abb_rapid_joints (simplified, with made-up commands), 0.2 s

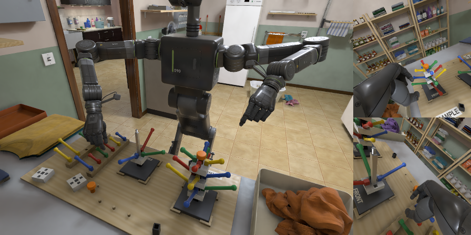R joints 91 54 -112 102 75 -31 29, 492 -187 134, -6 13 -99, 87 49 1, 16, tips 14 25 124, 15 69 125, 7 44 74, -10 40 66, -21 39 59. L joints 59 110 -61 137 80 -28 44, 354 329 312, 25 -35 -91, -96 0 -26, 18, tips 15 -24 124, 15 -69 125, 7 -43 74, -10 -40 66, -21 -39 59. Torso joints 378. Base. Camera 957 341 644, -79 -34 -50, -41 91 2
T_ROB_R: MoveAbsJ [90.6,53.6,-111.8,101.8,75.2,-31.3,29.4], v10, fine, tool0;
T_ROB_R: g_MoveTo 16.2;
T_ROB_R: Set_thumb [14.5,25.0,124.3];
T_ROB_R: Set_index [15.1,68.5,125.4];
T_ROB_R: Set_middle [6.5,43.9,73.6];
T_ROB_R: Set_ring [-9.8,40.3,66.0];
T_ROB_R: Set_little [-21.3,38.7,59.4];
T_ROB_L: MoveAbsJ [58.5,109.9,-61.0,136.5,79.6,-27.7,44.0], v10, fine, tool0;
T_ROB_L: g_MoveTo 17.6;
T_ROB_L: Set_thumb [15.2,-23.5,123.9];
T_ROB_L: Set_index [15.1,-69.4,125.1];
T_ROB_L: Set_middle [6.6,-42.9,73.7];
T_ROB_L: Set_ring [-9.6,-39.7,66.0];
T_ROB_L: Set_little [-21.3,-38.9,59.5];
Set_torso [377.8];
Set_base [0.0,0.0,0.0];

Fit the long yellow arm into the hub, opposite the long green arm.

T_ROB_R: MoveAbsJ [89.7,59.0,-112.3,100.8,68.9,-31.5,39.3], v300, fine, tool0;
T_ROB_R: g_MoveTo 15.8;
T_ROB_R: Set_thumb [14.6,24.8,124.2];
T_ROB_R: Set_index [14.9,68.9,125.4];
T_ROB_R: Set_middle [6.5,43.8,73.0];
T_ROB_R: Set_ring [-9.8,40.3,66.1];
T_ROB_R: Set_little [-20.7,38.8,58.6];
T_ROB_L: MoveAbsJ [58.7,109.9,-60.5,136.5,80.4,-28.1,43.6], v10, fine, tool0;
T_ROB_L: g_MoveTo 17.8;
T_ROB_L: Set_thumb [15.3,-23.4,123.9];
T_ROB_L: Set_index [15.0,-69.8,125.0];
T_ROB_L: Set_middle [6.6,-43.1,74.0];
T_ROB_L: Set_ring [-9.6,-39.7,66.1];
T_ROB_L: Set_little [-21.2,-38.9,59.5];
Set_torso [375.1];
Set_base [-0.1,0.0,0.0];
